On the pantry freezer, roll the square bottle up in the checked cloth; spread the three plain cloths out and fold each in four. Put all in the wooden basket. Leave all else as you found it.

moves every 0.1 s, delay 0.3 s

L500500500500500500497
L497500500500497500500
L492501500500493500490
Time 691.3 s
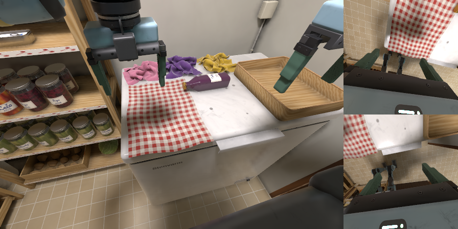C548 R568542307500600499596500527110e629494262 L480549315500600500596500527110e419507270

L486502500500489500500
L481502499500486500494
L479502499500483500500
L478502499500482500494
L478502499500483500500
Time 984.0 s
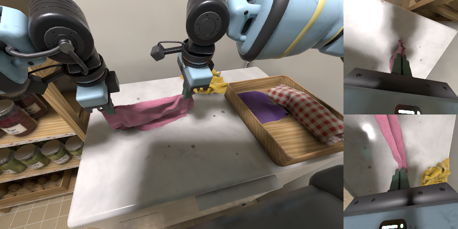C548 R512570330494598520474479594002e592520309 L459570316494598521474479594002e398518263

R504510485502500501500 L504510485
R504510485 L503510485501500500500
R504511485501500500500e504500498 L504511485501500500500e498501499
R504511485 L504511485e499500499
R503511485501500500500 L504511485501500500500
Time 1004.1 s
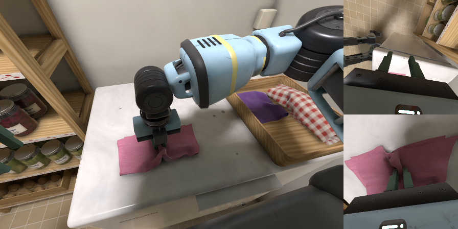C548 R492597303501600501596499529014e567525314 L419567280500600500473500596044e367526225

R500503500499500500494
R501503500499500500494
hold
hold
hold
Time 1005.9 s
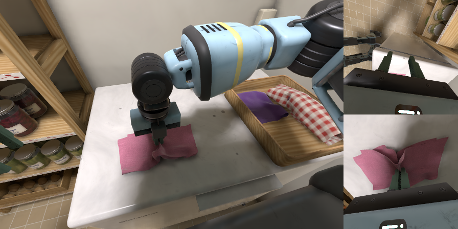C548 R492590303501600501596499529003e567522314 L419567280500600500473500596044e367526225

R499495500
R500497500
hold
hold
hold
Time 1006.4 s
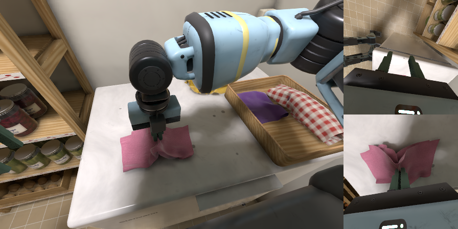C548 R491585304500600500596500529003e568520313 L419567280500600500473500596044e367526225

hold
R500500500500500500497
hold
hold
hold
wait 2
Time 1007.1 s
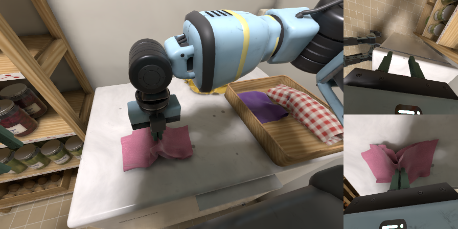C548 R491585304500600500596500529003e568520313 L419567280500600500473500596044e367526225

hold
R499497500
R499492500500500501500
R498488500
R497485500500500501500e499490497
R496484499500500502500
R495485500
R495485500499500501500
R495485500499500501500
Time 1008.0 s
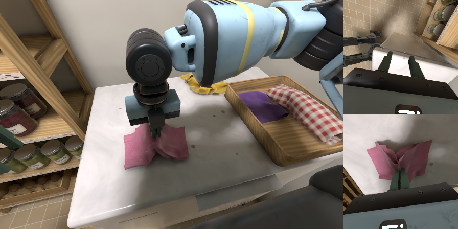C548 R490580303499600500596501529003e568517312 L419567280500600500473500596044e367526225

R494485500500500502500
R492485501500500503500
R491486501499500503500
R491487501499500503500
R492489501499500502500
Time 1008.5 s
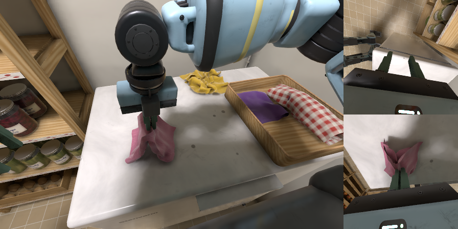C548 R488572303496600499596504529003e567514311 L419567280500600500473500596044e367526225

R492490501499500502500
R493492501500500502500
R495495501
R497497501500501501500
hold
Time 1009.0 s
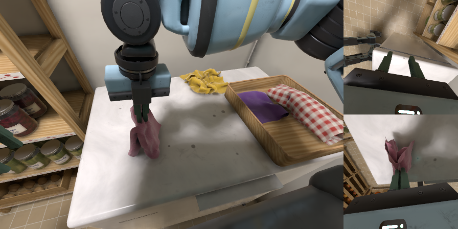C548 R483565304491600497595509528003e565512311 L419567280500600500473500596044e367526225

hold
hold
hold
hold
hold
